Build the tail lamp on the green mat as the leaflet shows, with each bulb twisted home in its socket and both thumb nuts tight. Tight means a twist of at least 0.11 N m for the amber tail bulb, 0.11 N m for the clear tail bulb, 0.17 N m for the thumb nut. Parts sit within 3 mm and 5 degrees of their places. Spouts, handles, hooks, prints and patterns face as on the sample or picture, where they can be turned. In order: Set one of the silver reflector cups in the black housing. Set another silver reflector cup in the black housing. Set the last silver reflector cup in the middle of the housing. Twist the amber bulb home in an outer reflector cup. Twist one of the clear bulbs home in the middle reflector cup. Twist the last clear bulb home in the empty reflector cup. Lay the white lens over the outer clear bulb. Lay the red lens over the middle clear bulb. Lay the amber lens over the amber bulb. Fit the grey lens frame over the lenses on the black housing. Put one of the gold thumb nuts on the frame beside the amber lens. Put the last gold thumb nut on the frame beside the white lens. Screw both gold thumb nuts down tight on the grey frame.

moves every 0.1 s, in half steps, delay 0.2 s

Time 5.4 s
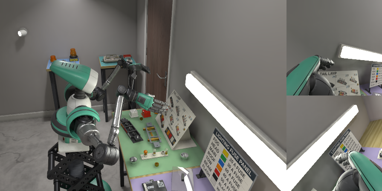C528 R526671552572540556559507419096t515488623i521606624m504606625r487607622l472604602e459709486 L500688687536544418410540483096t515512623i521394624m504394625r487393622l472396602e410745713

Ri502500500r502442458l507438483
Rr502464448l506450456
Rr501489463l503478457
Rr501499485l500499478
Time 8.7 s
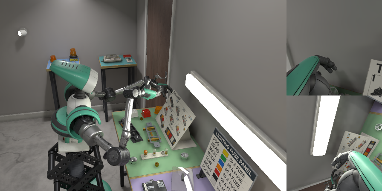C528 R519663588521484596574567495061t515509624i524584626m506585625r490540566l479539560e471722498 L558742705552572454430506429060t515491624i524416626m506415625r490460566l479461560e434739699

R485476516528482517500 L516590501504478514500
R487478515526484516500 L504576499503482511500
R493486508516490509500 L500544500502488507500
R497494503 L500514500
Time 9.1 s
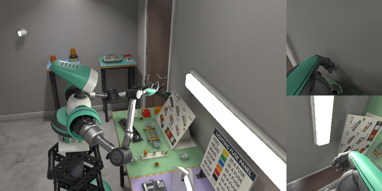C528 R516657593512465593565574519061t515509624i524584626m506585625r490540566l479539560e474726502 L564761706551579464442501419060t515491624i524416626m506415625r490460566l479461560e441738691

hold
hold
hold
hold
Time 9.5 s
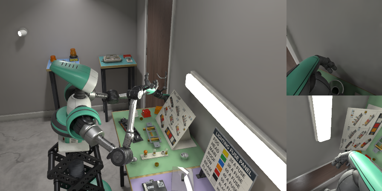C528 R515656593510461592562574525061t515509624i524584626m506585625r490540566l479539560e475727504 L564765706550580467445500417060t515491624i524416626m506415625r490460566l479461560e442739690

hold
R498500501
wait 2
L500502500
L498514501
L496526501500502500500
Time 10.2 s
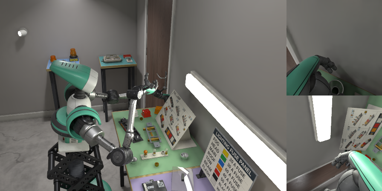C528 R515656594510461592562574524061t515509624i524584626m506585625r490540566l479539560e475727504 L564765706550580467445500417060t515491624i524416626m506415625r490460566l479461560e442739690

L496534501
L498536499502502499500
L500536500
L500532500
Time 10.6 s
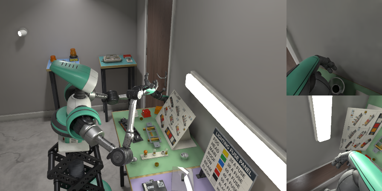C528 R515656594510461592562574524061t515509624i524584626m506585625r490540566l479539560e475727504 L564769707550580466444500417060t515491624i524416626m506415625r490460566l479461560e441741689

L500518500
L500508500
hold
hold
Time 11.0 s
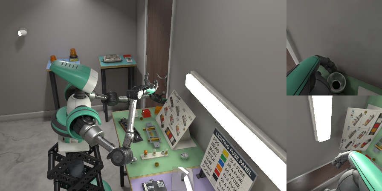C528 R515656593510461592562574524061t515509624i524584626m506585625r490540566l479539560e475727504 L564776707550580467444501417060t515491624i524416626m506415625r490460566l479461560e441743688

hold
hold
L498498499
hold
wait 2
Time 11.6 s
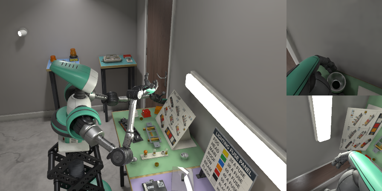C528 R515656593510461592562574524061t515509624i524584626m506585625r490540566l479539560e475727504 L564776706550580467444501417060t515491624i524416626m506415625r490460566l479461560e441743688

R493488502512494508500 L498498499t500494500i500505500m500505500
R488478505523488515500 L498496499i500510500m500511500
R485474508528484519500 Lt500494500i500505500m500505500
R488474507528484519500 Lt500496500i500505500m500505500
R490474505530482519500 Lt500496500
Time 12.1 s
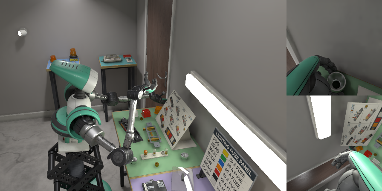C528 R514654594509454589557575533061t515509624i524584626m506585625r490540566l479539560e476729506 L564776706550580467444501417051t515487624i524421626m506420625r490460566l479461560e441743688

R491470503530482519500 Lt500501500i500501500m501500500
R494470500527482521500 Lt501494499i500503499m500502499r500500499l500500499
R494472498527482521500 L498494499t501486498i499507499m500506499r500500497l500500497
R495472496527482521500 L498474499t501481497i499509498m500508498l501500497
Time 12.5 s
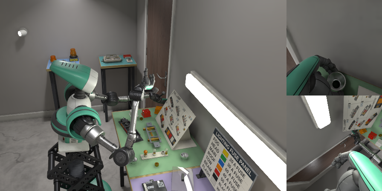C528 R512646595506436577539572557061t515509624i524584626m506585625r490540566l479539560e478733512 L564776706550580467444501417046t515485624i524424626m507423625r490460566l479461560e441743688

R495472494529482523500e509520534 L496448499m500508498r500500497
R498472493527482523500 L484422497t501481497i499511499m500510498r500500497l501499498
R500474492527482521500 L467414492l501500498
R499474489527480521500 L438432486i499511498r500500497l500500498e451520546
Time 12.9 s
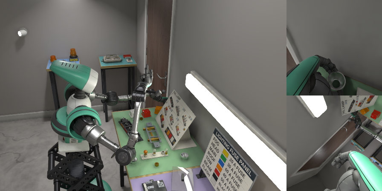C528 R511641594508424565522565573061t515509624i524584626m506585625r490540566l479539560e480736517 L563770706550580467444501417042t515483624i524425625m506425625r490460563l479461557e440742689

R500474487527480523500 L411460476t502484497i499509498m500507498l500500498e426536551
R504476487527480523500 L395484473t501487498i499506499m500505499r500499497l500500498e415544548
R505476485527480523500 L392494472t501490499i499505499m500504499l500499498e411540540
R507478483525480522500 L393502468499500502500t501491499i499504499m500503499r500499498l500499498e412532536
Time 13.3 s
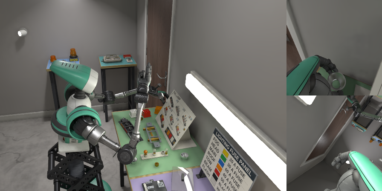C528 R512635591513415550501551586061t515509624i524584626m506585625r490540566l479539560e481739523 L551757703551580467444501417042t515483624i524426626m506426625r490460560l479460554e431746698

R509478484525482522500 L394502462t501492499r500499499
R510480482525480522500 L400502451t501490499r500499499l500499499
R512480481524480524500 L408500439t501487498i499507499m500505499r500499499
R515482479524480524500 L420502424t501485497i499508499m500507498r499499499
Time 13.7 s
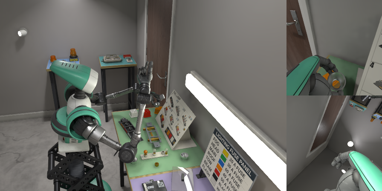C528 R514630587523409534479530593061t515509624i524584626m506585625r490540566l479539560e482742530 L526757696551580467445501417043t515484624i524425625m506425625r490459557l478459552e408754707

R515484477525480522500 L432502413499500502500t501484497r499499499
R517486478525480522500 L443502406r500499499e489516488
R519488479525480522500 L451502400e503518482
R519488479525480522500 L456502397t501485498e516522474
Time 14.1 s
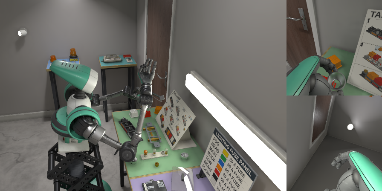C528 R517626582534409522462508592061t515509624i524584626m506585625r490540566l479539560e482744535 L510757679551580467445501417042t515483624i524425625m506425625r490458556l478458551e401758706

R519490479523478521500 L458502396e522526467
R521490477523478521500 L457500398500500500500e528524460
R521492477523480521500 L457500398e534524456
R523494478523480521500 L457500398t501487498m500506499e538524451
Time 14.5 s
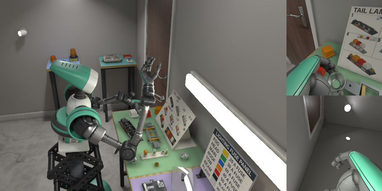C528 R521624578545412513450488586061t515509624i524584626m506585625r490540566l479539560e482745538 L501757661551580467445501417042t515483624i524425625m506425625r490457556l478458551e404762702

R525496478523480521500 L457502398499500502500i499507499e541524446
R527498479523480521500 L457508400t501488498m500505499e536522442
R528500477523478521500 L460520404e527522443
R528500477525478522500 L472542433500500500500t501489498i500506499e501518467
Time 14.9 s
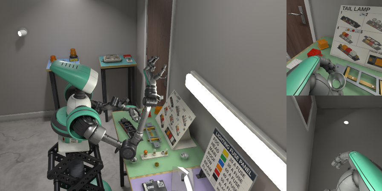C528 R527623573557418506442465574061t515509624i524584626m506585625r490540566l479539560e482746541 L492757640551579467445501416042t515483624i524425625m506425625r490457556l478458551e411767692

R527502479523480521500 L486560464t501488498e478514489
R518502489513488512500 L493544488t501487498i499507499e479508502
R507502498505496504500 Lt502486498m500506499
R500500500
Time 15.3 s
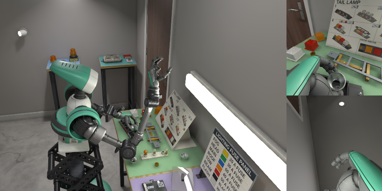C528 R534624567569428502439443555061t515509624i524584626m506585625r490540566l479539560e482747543 L486767625551580468446501416043t515483624i524425625m506425625r490457556l478458551e411771684

hold
L500500500t501486498
hold
hold
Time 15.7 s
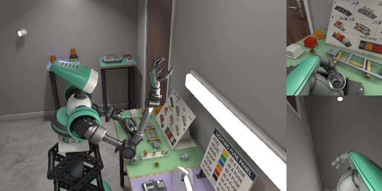C528 R535624567570428502439442554061t515509624i524584626m506585625r490540566l479539560e482747544 L486767625551579467445501416042t515483624i524425625m506425625r490457556l478458551e411771684

R498498499
Lt501487498
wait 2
L501508498498498499500
L503518497
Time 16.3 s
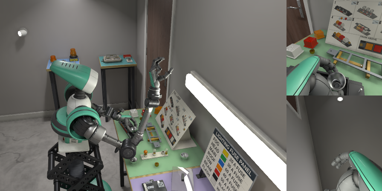C528 R534624567570428502439442554061t515509624i524584626m506585625r490540566l479539560e482747543 L486767625551580467445501416042t515483624i524425625m506425625r490457556l478458551e411771685

L503522497499500498500
L501522498499500498500
L500522500
L500522500
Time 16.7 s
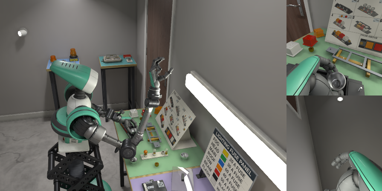C528 R534624567570428502439442554061t515509624i524584626m506585625r490540566l479539560e482747543 L486771624552579467446500416042t515483624i524425625m506425625r490457556l478458551e409772685

L500514500
hold
hold
R520502496508492509500 Lt500494499i500503499m500503499
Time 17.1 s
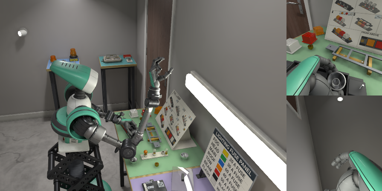C528 R534624567570428502439442554061t515509624i524584626m506585625r490540566l479539560e482747543 L486775624552578467446500416042t516483624i524425625m506426625r490457556l478458551e407772685

R539506489518484518500 L500502500t499500500i500501500m500501500
R544510484522478523500 Lt500501500i500499500m500499500
R539512482522478523500 L499502498t500502500i500498500m500498500
R537514480525480522500 L497502497t500502500i500498500m500497500
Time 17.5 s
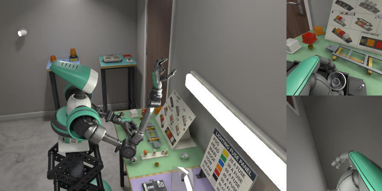C528 R540626566575434502441433545061t515509624i524584626m506585625r490540566l479539560e482747544 L487775624552578467446500416044t516484624i524424625m507425625r490457556l478458551e407772685

R539518480524482524500 L497498497t499503500i500497500m500496500
R542520483524480524500 L498480499t498510500i499491500m500490500r500500503l500501501
R543524482524482524500 L500456506500502500500t497516500i500489500m499485500r500501503l501502505e520490504
R542528483526482526500 L511440533502512501500t498511500i500492500m499490500r500502507l500501504
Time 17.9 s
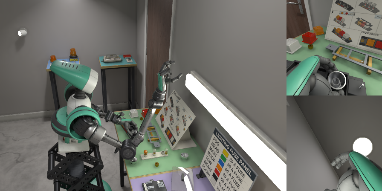C528 R548630561585447503448418524061t515509624i524584626m506585625r490540566l479539560e481747542 L486774624552578467446500416048t517485624i524421626m507422625r490457556l478458551e407773685

R544530486523484528500 L521438563503520503500t500503500m500497500r500501504l500501503
R545534488523484528500 L527442585505526504500t500498500r500500504l500500502
R545538488523484528500 L528446594507528504500r500500502
R547542491522486530500 L530450596507528504500m500501500r500500502l501500502e475446576
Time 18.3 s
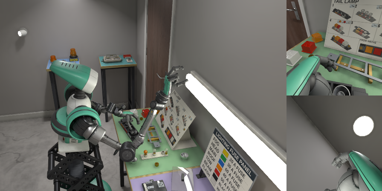C528 R558636558593463506463407502061t515509624i524584626m506585625r490540566l479539560e481747537 L489763632548580463438501421071t515497624i524411626m506410625r490459562l478460556e409768690

R547546491522488532500 L530452595505526504500t500499500r500500502e473442569
R546550493520488531500 L530452595505526504500l500500502
R542550494518488530500e495496475 L530452596505528506500r500501501
R541554496518488530500e495496475 L530452596505528506500r500501501
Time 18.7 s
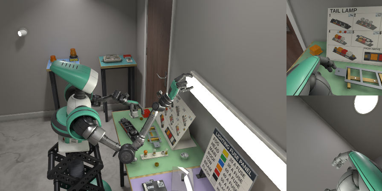C528 R568647556598483511485403483061t515509624i524584626m506585625r490540566l479539560e480747532 L495753652537583459424502435069t515495624i524411626m506411626r490459565l479460558e404758706

R538556497518490530500 L530452596505526504500l501501501
R538562499518490532500 L532454595508526502500
R533566501515490534500 L531460593507526504500
R517572505513492533500 L527480579505524504500
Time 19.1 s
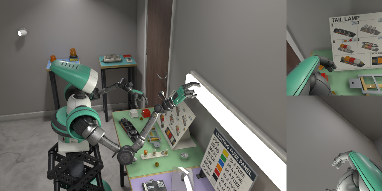C528 R576660555598502517508405469061t515509624i524584626m506585625r490540566l479539560e479746528 L501743673526586457413502452068t515495624i524411626m506411626r490460566l479461560e401747714

R502582509509494532500 L520502560503520503500
R493592510508496536500e477524479 L509508532
R491600510508494538500 L503504511
R489604509509494538500 L500500500502500499500
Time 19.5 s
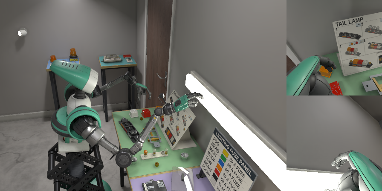C528 R579677557594524524531413462061t515509624i524584626m506585625r490540566l479539560e477749526 L506740688516589456406500466068t515495624i524411626m506411626r490460566l479461560e403742716

R491604510509494538500
R492604512509494538500
R495606511509494540500e480516490
R493606510509494540500e481514488
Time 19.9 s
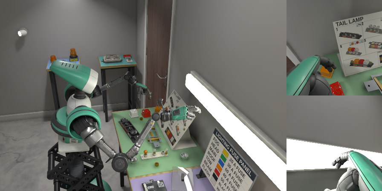C528 R576700559583546530555428458061t515509624i524584626m506585625r490540566l479539560e471754522 L506740688517589457406501467068t515495624i524411626m506411626r490460566l479461560e403742716

R493606508509494538500
R495608509509494538500 L498500499
R495608509507494540500
R497608510507494540500
